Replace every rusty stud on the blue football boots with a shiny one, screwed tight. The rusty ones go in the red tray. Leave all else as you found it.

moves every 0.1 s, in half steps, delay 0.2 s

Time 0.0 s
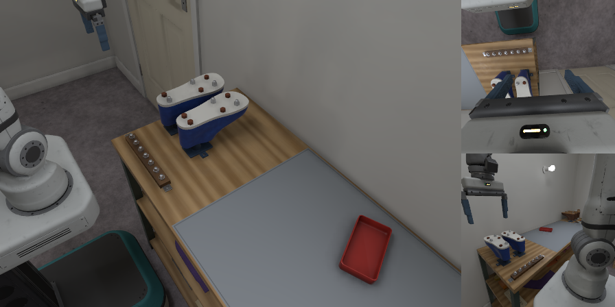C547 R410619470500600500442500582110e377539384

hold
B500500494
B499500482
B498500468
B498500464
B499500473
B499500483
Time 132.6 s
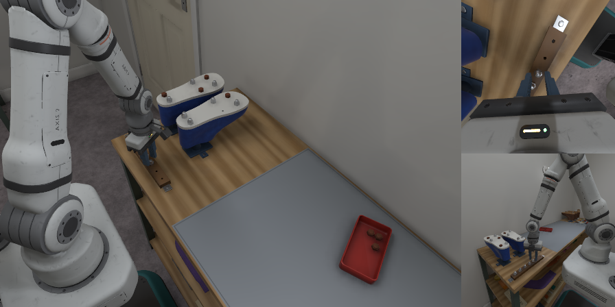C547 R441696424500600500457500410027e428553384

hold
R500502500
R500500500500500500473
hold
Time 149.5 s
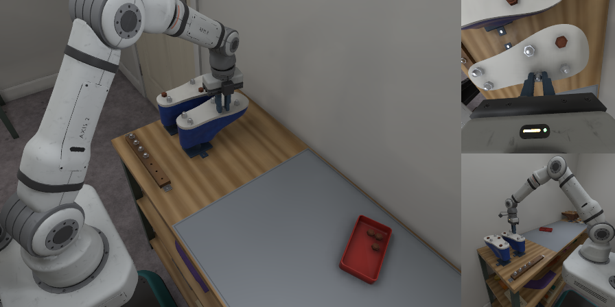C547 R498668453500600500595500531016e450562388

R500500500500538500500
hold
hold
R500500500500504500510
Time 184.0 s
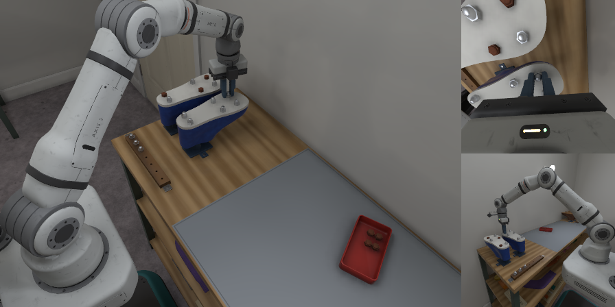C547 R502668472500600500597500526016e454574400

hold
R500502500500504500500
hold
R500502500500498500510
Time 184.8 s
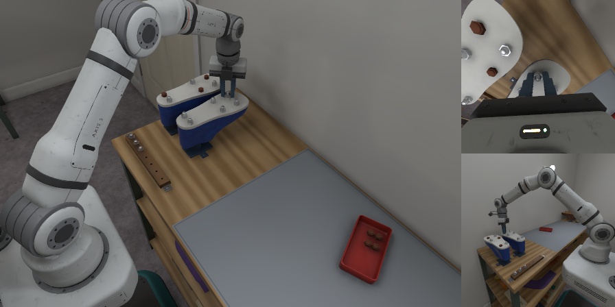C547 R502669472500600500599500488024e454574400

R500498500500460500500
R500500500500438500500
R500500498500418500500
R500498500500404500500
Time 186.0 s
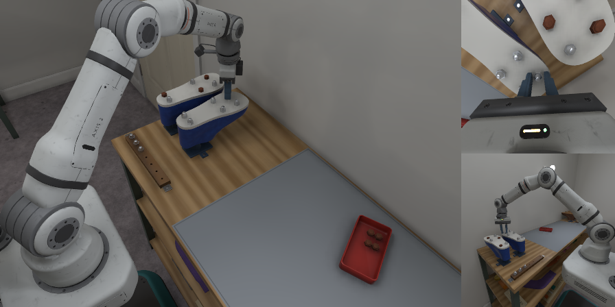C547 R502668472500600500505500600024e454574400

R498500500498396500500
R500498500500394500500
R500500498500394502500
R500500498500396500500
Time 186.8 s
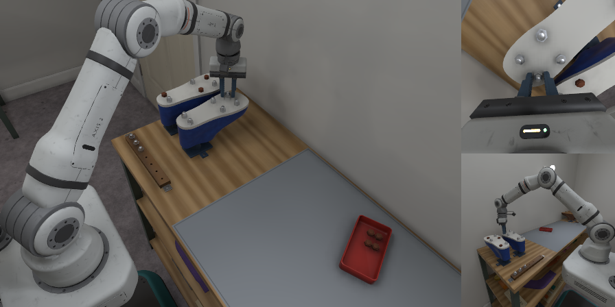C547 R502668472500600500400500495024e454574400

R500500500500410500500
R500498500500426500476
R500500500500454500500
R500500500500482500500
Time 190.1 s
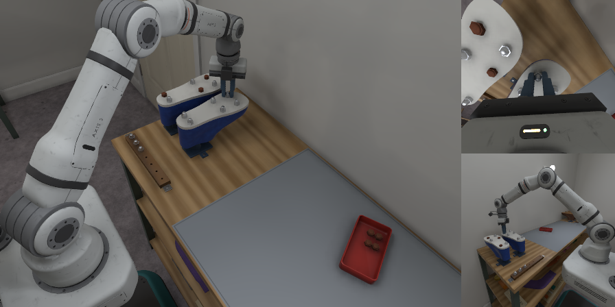C547 R502668472500600500599500487016e454574400

R500500500500480500500
R500500500500460500500
R500498500500438500500
R500498500500416500500
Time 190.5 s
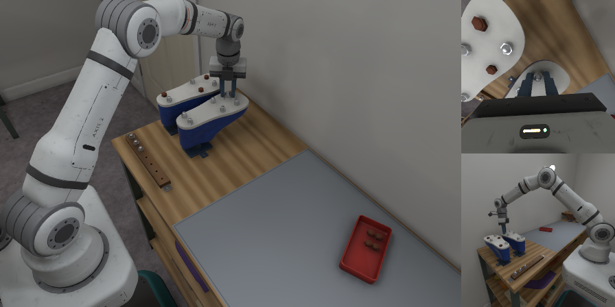C547 R502669472500600500600500496024e454574400

R500500498500398500500
R500500498500390500500
R500500500500390500500
R500498500500390500500
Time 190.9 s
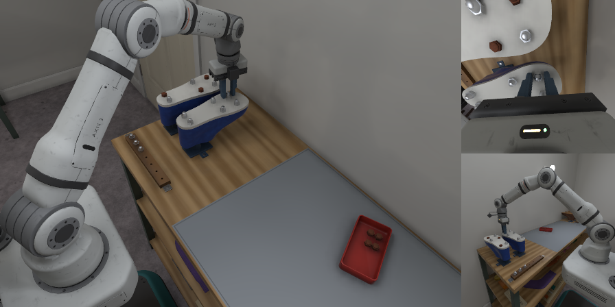C547 R502669472500600500585500553024e454574400

R500500500500388500500
R500500500500388500500
R500500500500390500500
R500498500500390500500
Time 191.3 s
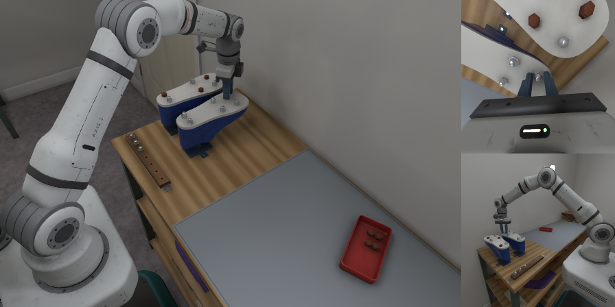C547 R502668472500600500518500598024e454574400

R500498500498388500500
R500500500498388500500
R498500500500392500500
R498500498500406500500
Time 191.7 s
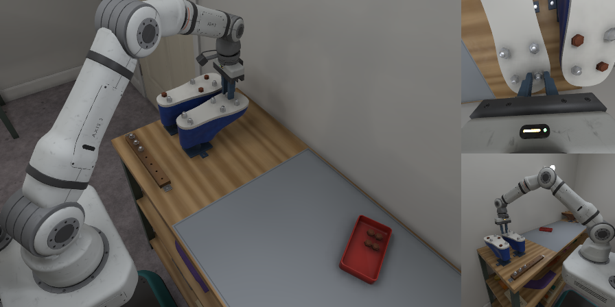C547 R502668472500600500440500580024e454574400

R500498500500426500476
R500500502500454500500
R500500500500480500500
R500500498500504500500
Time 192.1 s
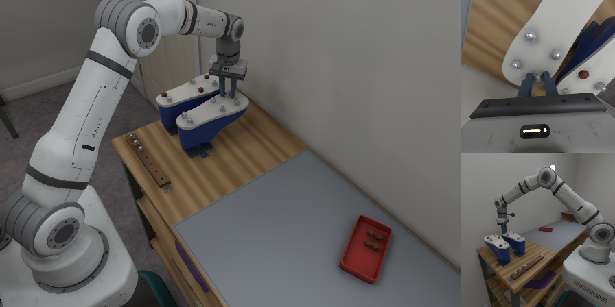C547 R502668472500600500403500523021e454574400

R500500498500526500500
R500500498500562500500
R500500498500592500500
R500500498500606500500
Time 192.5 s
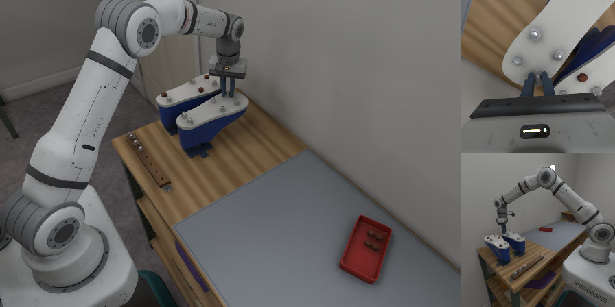C547 R502668472500600500402500522016e454574400

R500500498500608500500
R498500498500608500500
R498500500500608500500
R498500500500608500500
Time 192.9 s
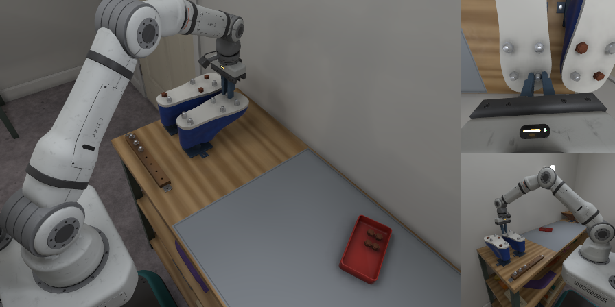C547 R502668472500600500443500582016e454574400

R498500500500608500500
R498500500500608500500
R498500500500608500500
R498500500500608500500
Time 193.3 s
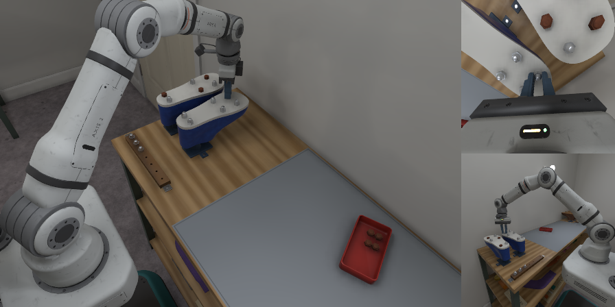C547 R502668472500600500520500598016e454574400

R500500502500608500500
R500500502502608500500
R500500502502604500500
R500500502502586500500
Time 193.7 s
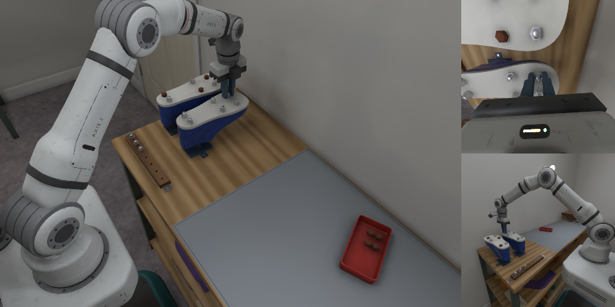C547 R502668472500600500579500562016e454574400

R500500502500564500500
R500500500500538500500
hold
hold
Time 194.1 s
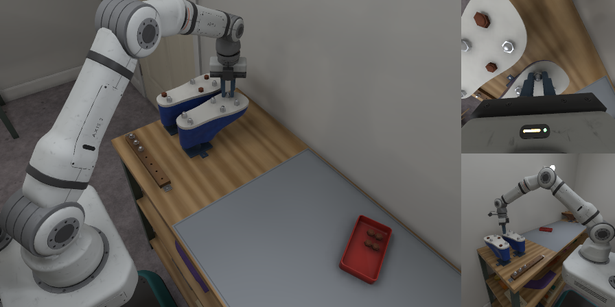C547 R502668472500600500600500494017e454574400

R500500498500502500510
R500500498500502500509
hold
R500500500500502500500
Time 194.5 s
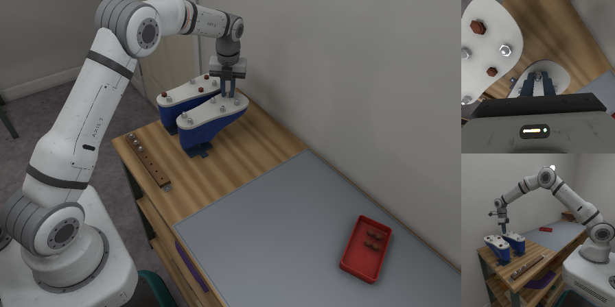C547 R502668472500600500599500488017e454574400

R500496502
R498476502500496500500
R491458502500490500500
R470462508500488500500
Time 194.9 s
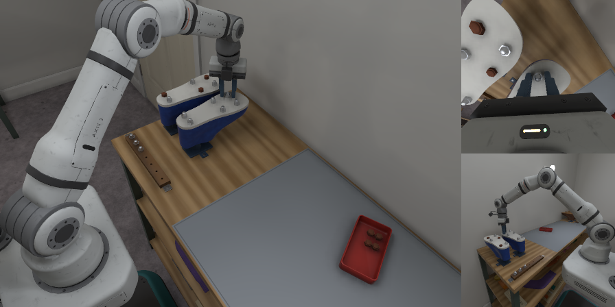C547 R502668472500600500599500487026e454574400

R446478518500486500500
R424492526500482500500
R417498527500482500500
R428504523500484500500
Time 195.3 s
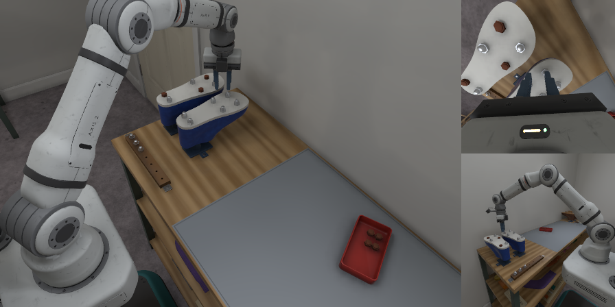C547 R498662473500600500600500494026e450570399

R448506518500488500500
R472504509
hold
hold
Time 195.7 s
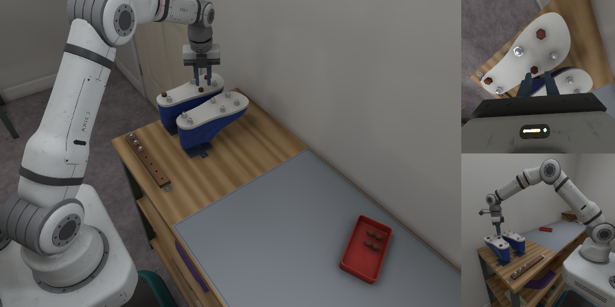C547 R482662479500600500600500507026e443568400

hold
R500512500
R500524500
R500528502
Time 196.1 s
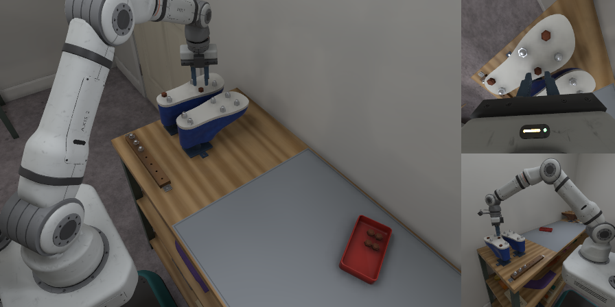C547 R480662479500600500600500508026e442568400

R500522502
R500514500
R500508500500500500474
R500504500500498500500
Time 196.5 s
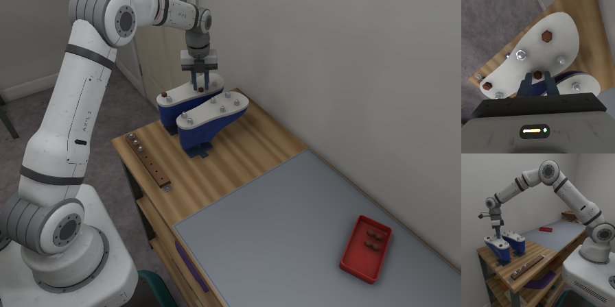C547 R480667479500600500600500508026e443570402

hold
hold
hold
hold
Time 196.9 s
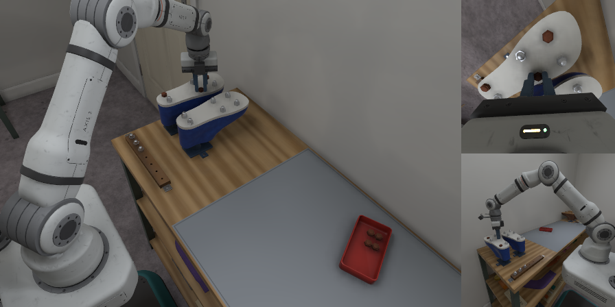C547 R480669479500600500600500509016e443571402

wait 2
R500498500500456500500
R500498500500412500500
R500498500500396500500
R500498500500394500500
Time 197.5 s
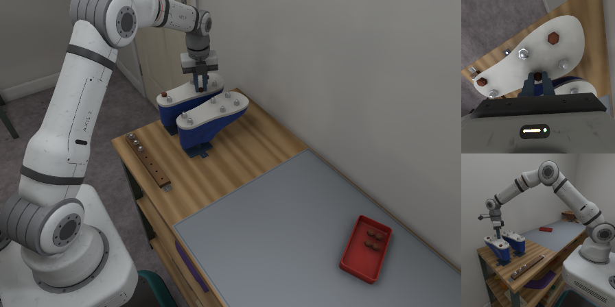C547 R480669479500600500595500530016e443571402

R500498500500394500500
R502498500500396500500
R502498500500396500500
R502498500500394500500
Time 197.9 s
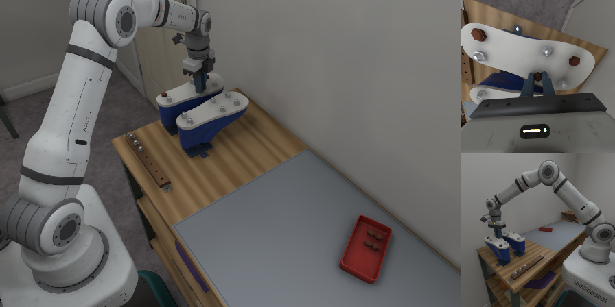C547 R480669479500600500546500589016e443570402

R502498500500394500500
R502498500500396500500
R502498500500396500500
R502498500500396500500
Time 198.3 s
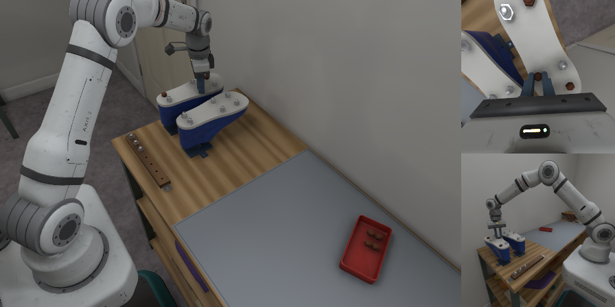C547 R480669479500600500469500595016e443570402

R502498500500394500500
R502498500500394498500
R502498500500396498500
R500498500500396500500
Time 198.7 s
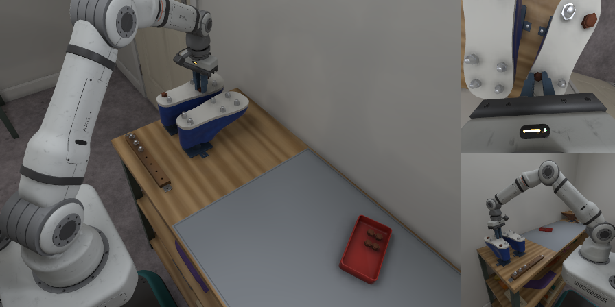C547 R480669479499600500411499546016e443570402

R500498500500394500500
R500498502500394498500
R500498502500396498500
R500498502500396500500
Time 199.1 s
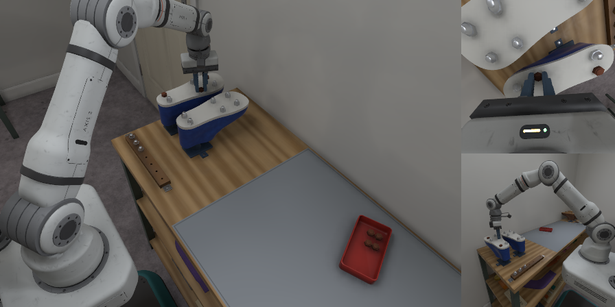C547 R480669479499600500405500469016e443570402

R500498500500396500500
R500498500500394500500
R500498500500394500500
R500498500500396500500
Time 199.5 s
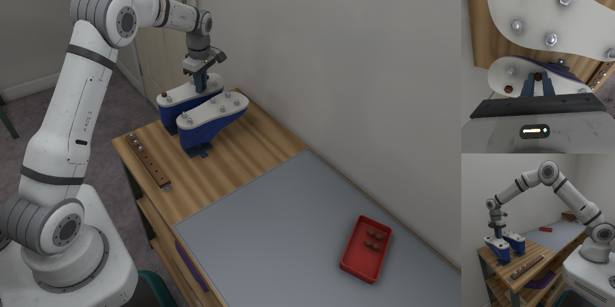C547 R480668479500600500445500416016e443570402

R500498500500396500500
R500498500500394500500
R500498500500394500500
R500496500500402500500
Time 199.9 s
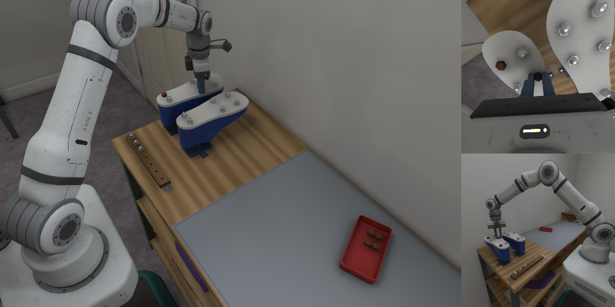C547 R480668479500600500530500405016e443571402

R500498500500440500500
R500498500500478500500
hold
hold
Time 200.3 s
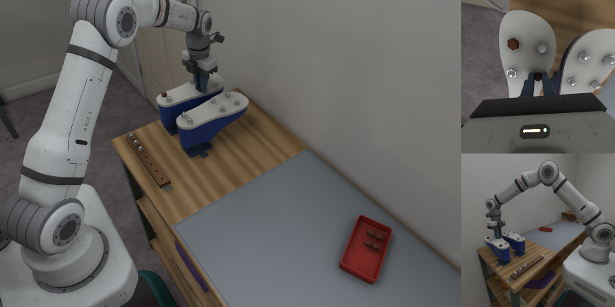C547 R480668479500600500577500436016e443571402

R500498500500502500510
R500498500500506500508
R500498500500512500500
R500498498500520500500
